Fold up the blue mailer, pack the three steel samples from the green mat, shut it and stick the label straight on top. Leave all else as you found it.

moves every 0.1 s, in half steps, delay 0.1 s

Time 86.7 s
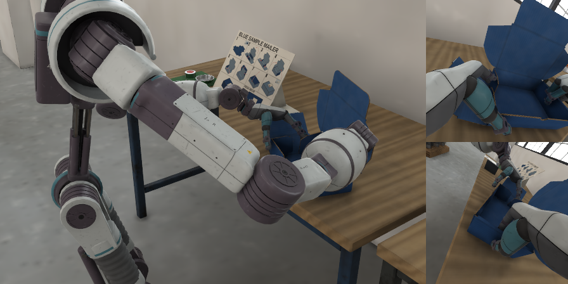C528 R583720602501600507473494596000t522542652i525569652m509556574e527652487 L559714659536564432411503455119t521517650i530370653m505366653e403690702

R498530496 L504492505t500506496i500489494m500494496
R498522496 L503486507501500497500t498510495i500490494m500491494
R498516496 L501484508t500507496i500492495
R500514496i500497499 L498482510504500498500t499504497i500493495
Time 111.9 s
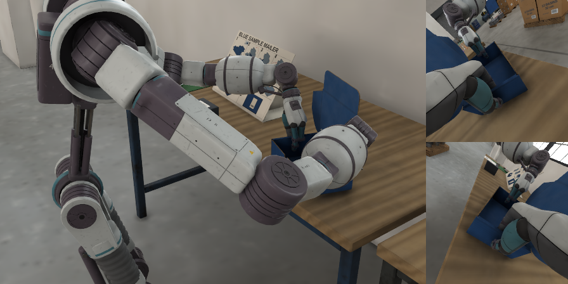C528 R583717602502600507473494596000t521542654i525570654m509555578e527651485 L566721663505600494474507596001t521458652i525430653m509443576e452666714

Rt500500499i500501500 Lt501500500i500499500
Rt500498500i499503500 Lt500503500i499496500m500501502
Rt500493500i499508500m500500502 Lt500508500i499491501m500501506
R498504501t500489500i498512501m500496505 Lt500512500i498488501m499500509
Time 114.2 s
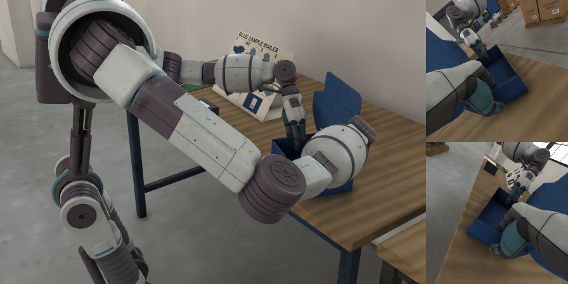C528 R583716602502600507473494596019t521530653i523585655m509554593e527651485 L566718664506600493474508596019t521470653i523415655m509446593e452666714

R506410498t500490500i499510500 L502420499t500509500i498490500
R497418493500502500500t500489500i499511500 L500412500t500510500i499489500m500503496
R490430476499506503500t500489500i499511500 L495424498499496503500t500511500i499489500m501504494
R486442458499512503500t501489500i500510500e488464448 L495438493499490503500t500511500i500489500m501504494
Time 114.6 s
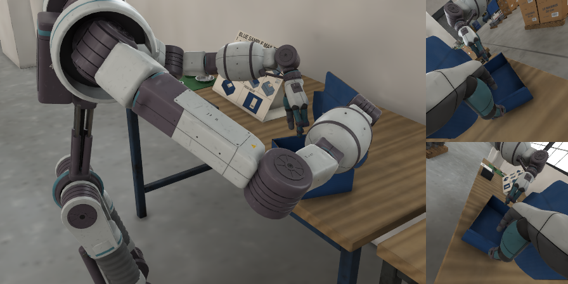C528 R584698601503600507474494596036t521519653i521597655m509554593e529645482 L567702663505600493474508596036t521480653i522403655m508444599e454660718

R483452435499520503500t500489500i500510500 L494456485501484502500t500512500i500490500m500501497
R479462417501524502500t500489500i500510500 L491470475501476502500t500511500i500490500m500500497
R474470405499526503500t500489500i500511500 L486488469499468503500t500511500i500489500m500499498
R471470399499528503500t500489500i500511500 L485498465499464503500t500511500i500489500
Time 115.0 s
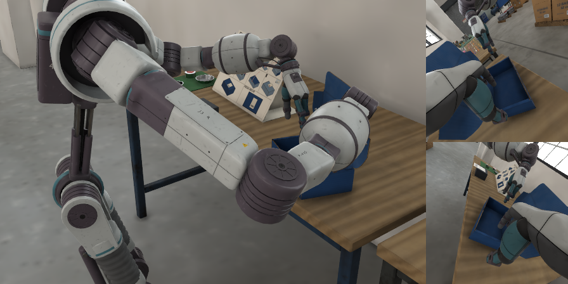C528 R580689586503600506488494599057t521505653i521611655m509554593e524637467 L565694660504600494460507592056t521494654i521389655m509446594e452658721

R472468401499530503500t500489500i500511500 L485504465501462502500t500511500i500490500
R472472401499530503500t500489499i500509499 L484504463500462500500t500511499i500491499
R472472401499528503500t500490498i500509498 L484504463500462500500t501510498i501491498
R471472399499528503500 L484504463501462502500
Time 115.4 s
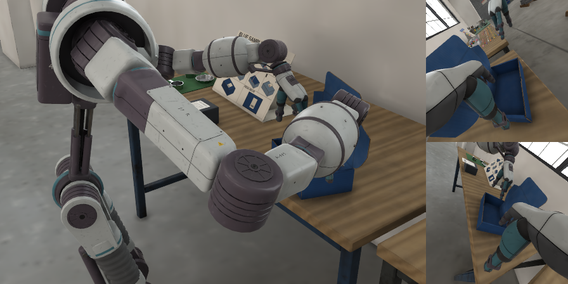C528 R574682565503600504510495599079t521491653i521626654m509554593e510626447 L562694652504600496437506577078t521509653i521375654m509446593e446661721

R471472399499528503500 L484504463501462502500i500497499
R474470400499528503500i501501500 L486504463499462503500
R474470400499530503500 L486504463499462503500
R474470400499530503500 L486502463501462502500
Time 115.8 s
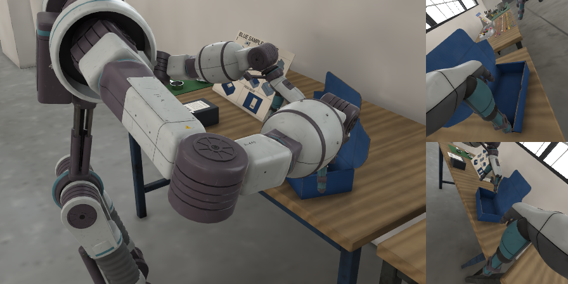C528 R568675544503600503531496595085t521486652i522629653m509554593e494609431 L559694644503600497418504556085t522514652i522371653m509446593e442666719

R472470401499528503500 L484502463501462502500
R472470401499528503500 L484504463501462502500
R472470401497528503500e417396475 L484504463501462502500
R472470401497528503500e416404482 L486504463502462504500
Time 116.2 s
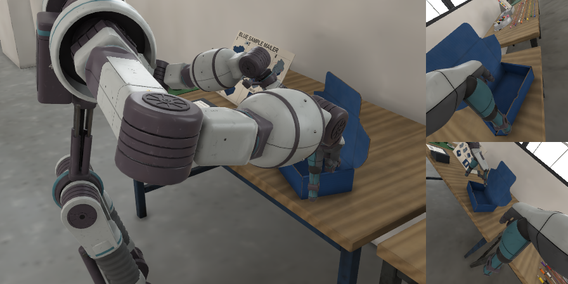C528 R562669523502600502550497586086t521486652i522630653m509554593e477586421 L556694637502600498405503531085t522514652i521371653m509446593e442673713

R474470400499530503500 L486504463503462503500
R474470400498530501500 L486502463503462503500
R474472400499528503500 L483504461502462504500
R472468401499528503500 L485502465502464504500
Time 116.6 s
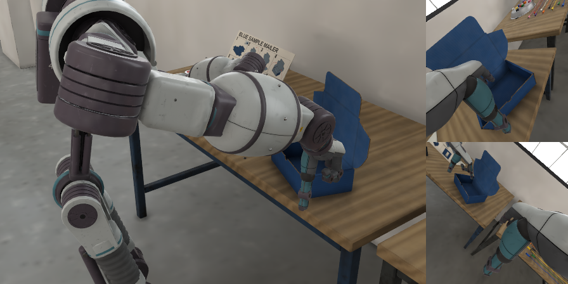C528 R557662502501600501568499574086t521486652i522630653m509554593e459565419 L553694629501600499400501504085t522514652i521371653m509446593e444680703

R472468401499530503500 L490504478503478501500
R475472406498528501500 L496502491503492501500
R483482442498516501500
R496494480498506501500
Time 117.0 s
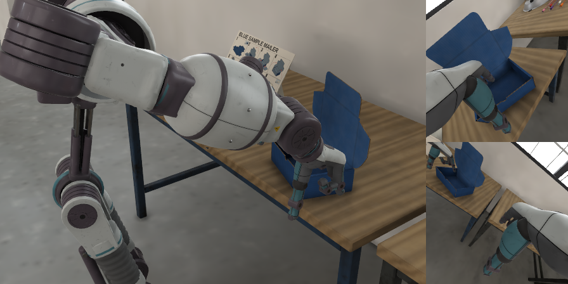C528 R551656482501600501581499559086t521486652i522630653m509554593e442551421 L551694625500600500401500490085t522514652i521371653m509446593e446684695

R502502499
L504502500
hold
hold
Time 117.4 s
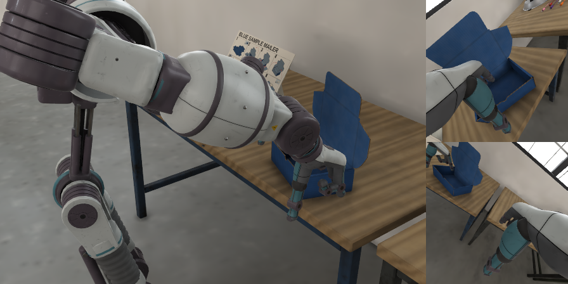C528 R551655481500600500582500558086t521486652i522630653m509554593e440549421 L551695625500600500400500490085t522514652i521371653m509446593e446684695

hold
R496500500 L496498502
L498500501
hold
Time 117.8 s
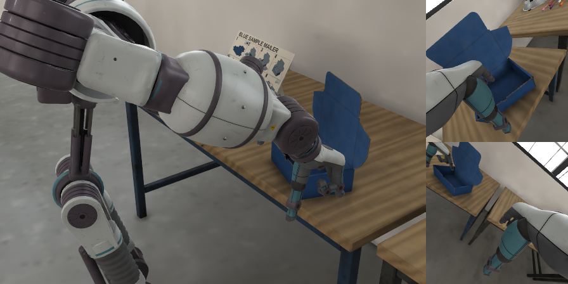C528 R551655481500600500582500558086t521486652i522630653m509554593e440549421 L551694626500600500400500490085t522514652i521371653m509446593e446684695

hold
R500500500
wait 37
Li502499500m499499511
Li505499500m498490535
Li507499500m497457554
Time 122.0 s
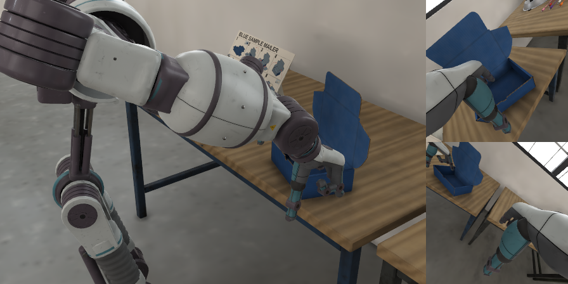C528 R551655481500600500582500558086t521486652i522630653m509554593e440549422 L551695625500600500400500490085t522514652i523371653m508446601e446684695

Li506499500m498430545
Lm499439522
hold
Lm500488500
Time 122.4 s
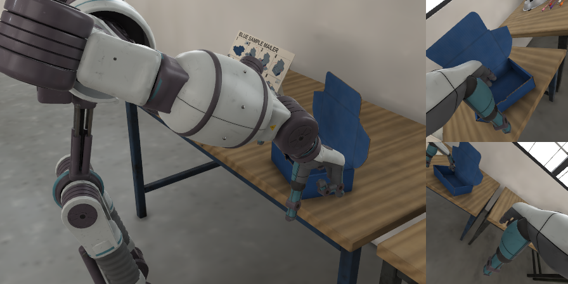C528 R551655481500600500582500558086t521486652i522630653m509554593e440549422 L551695625500600500400500490119t522514652i530370653m505376654e446684695

hold
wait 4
Rm500500502
Ri503500500m499502517
Ri506500500m498522545
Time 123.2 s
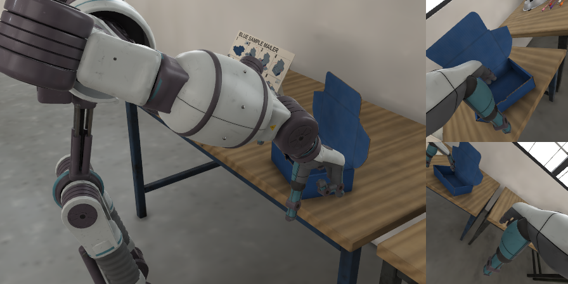C528 R551655481500600500582500558086t521486652i522630653m509554593e440549422 L551695625500600500400500490119t522514652i530370653m505370655e446684695

Ri507501500m497560555
Rm498569538
Rm500543515
Rm500520501
